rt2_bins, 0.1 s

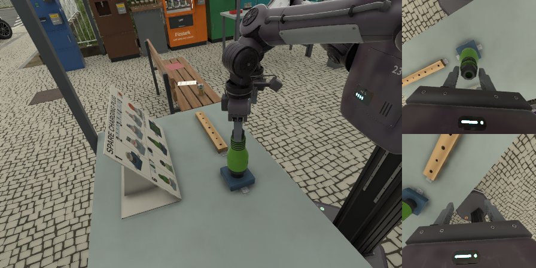R 385 -251 149, 0 0 -100, -57 -82 0, 72. L 496 -32 208, 0 0 -100, 32 95 0, 45. Base. Camera 633 435 583, -5 -79 -62, -99 13 -9

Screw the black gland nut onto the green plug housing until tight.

0 128 128 128 128 128 128 88 128 128 129 127 127 129 242 128 128 128
